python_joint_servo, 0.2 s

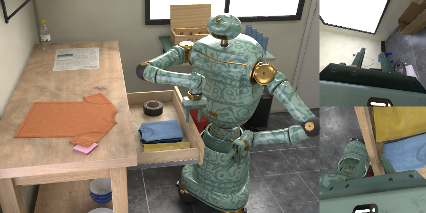R joints 99 12 -88 117 -132 114 17, 373 9 857, 0 0 -100, 77 -64 0, 47. L joints 45 65 -92 127 -30 -89 48, 473 271 774, 99 0 -14, -14 1 -99, 43. Torso joints 203. Base. Camera 1577 808 1737, -66 -56 -49, -65 76 1
right.servo_j([1.730, 0.202, -1.530, 2.044, -2.306, 1.998, 0.300])
right.gripper.move(0.047)
left.servo_j([0.791, 1.135, -1.597, 2.224, -0.524, -1.546, 0.841])
left.gripper.move(0.043)
torso.move(0.203)
base.move(0.000, 0.000, 0.000)

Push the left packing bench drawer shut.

right.servo_j([1.711, 0.209, -1.546, 2.054, -2.323, 1.985, 0.310])
left.servo_j([0.877, 1.156, -1.557, 2.274, -0.327, -1.453, 0.699])
base.move(0.000, 0.000, 0.001)
